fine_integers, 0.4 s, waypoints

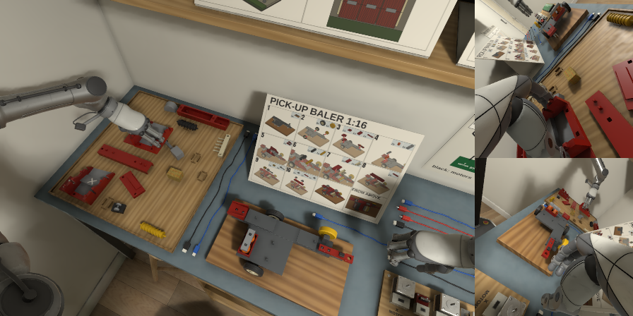R 633 -249 148, 0 1 -100, -23 97 1, 40, tips 14 23 134, 25 79 135, 6 79 135, -11 79 131. L 529 574 91, 23 8 -97, -30 95 1, 86, tips 11 -2 135, 26 -104 137, 7 -103 135, -11 -47 60. Base. Camera 274 -42 852, 42 35 -84, 61 -79 -2
63251,-24899,14836,3670,-31187,-99,3954,1402,2298,13425,2491,7865,13548,625,7879,13501,-1128,7948,13147,52948,57396,9080,-4395,28623,702,8556,1053,-180,13462,2611,-10390,13679,695,-10321,13546,-1070,-4672,6012,0,0,0

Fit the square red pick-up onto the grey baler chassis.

63245,-24892,14848,3669,-31193,-94,3974,1413,2284,13362,2478,7873,13488,624,7931,13501,-1127,7954,13144,51751,42001,12680,1999,28902,-166,7060,1153,-4779,12862,2468,-8462,13884,588,-8019,13262,-1069,-4703,6013,4,8,0
